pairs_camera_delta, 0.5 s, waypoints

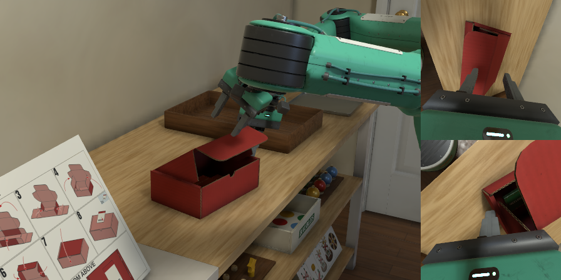R 105 32 1591, -25 95 18, -78 -8 -62, 0. L 37 -42 1397, -41 67 62, -70 -67 26, 54. Base. Camera 664, 2 -94 -35

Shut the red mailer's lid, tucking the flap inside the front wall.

R: position x=-1 y=+1 z=+1 rotation rx=+0.1 ry=+0.2 rz=-0.1 | L: position x=+17 y=-3 z=+16 rotation rx=-0.8 ry=-2.6 rz=+4.0 | base forward=+0 left=+0 turn_left=+0.0
